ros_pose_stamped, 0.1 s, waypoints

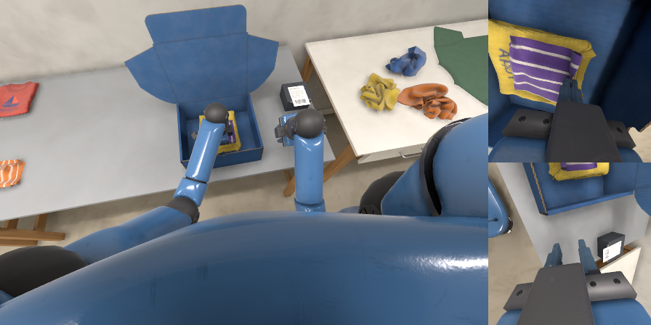R 434 -219 980, 44 4 -90, 90 -1 44, 35. L 516 -5 860, 12 0 -99, -99 0 -12, 3. Base. Camera 88 -12 1594, 39 -8 -92, -20 -98 0
right_pose: {position: {x: 0.4341, y: -0.2190, z: 0.9804}, orientation: {x: 0.690, y: 0.688, z: 0.172, w: 0.145}}
right_gripper: {position: 0.0346}
left_pose: {position: {x: 0.5155, y: -0.0047, z: 0.8602}, orientation: {x: -0.704, y: 0.707, z: -0.044, w: 0.042}}
left_gripper: {position: 0.0032}
base: {forward: 0.0000, left: 0.0000, turn_left: 0.000}

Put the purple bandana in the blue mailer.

right_pose: {position: {x: 0.4337, y: -0.2194, z: 0.9807}, orientation: {x: 0.690, y: 0.688, z: 0.172, w: 0.145}}
left_pose: {position: {x: 0.5158, y: -0.0049, z: 0.8623}, orientation: {x: -0.704, y: 0.707, z: -0.044, w: 0.042}}
left_gripper: {position: 0.0402}
